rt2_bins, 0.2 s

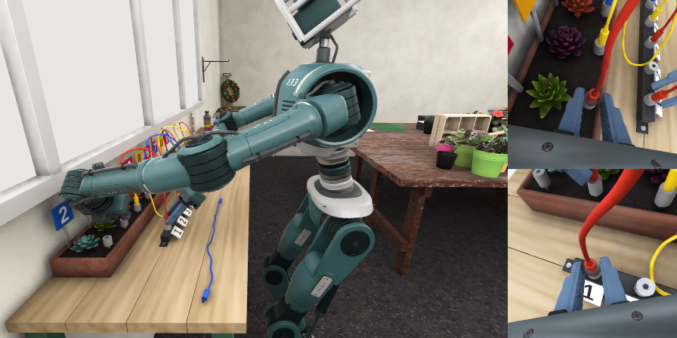R 477 104 58, 62 35 -70, 50 -87 0, 21. L 594 151 95, 1 -71 -70, -100 0 -1, 21. Base. Camera 238 824 466, -2 -94 -33, -100 1 1

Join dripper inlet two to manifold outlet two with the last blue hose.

0 126 126 130 127 129 128 206 128 131 130 128 128 128 206 128 128 128
